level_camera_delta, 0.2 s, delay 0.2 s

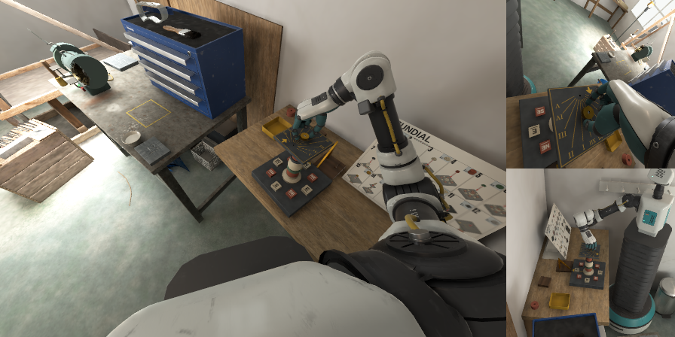R 163 398 403, 2 100 -1, -99 2 11, 18, tips 9 24 124, 22 69 125, 7 45 69, -10 42 62, -21 40 56. Base. Camera 679, 0 82 57, 100 0 0

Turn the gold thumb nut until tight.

R500500500500500500482t498518499i504482497m500500499r500500500l500500500 B500500500
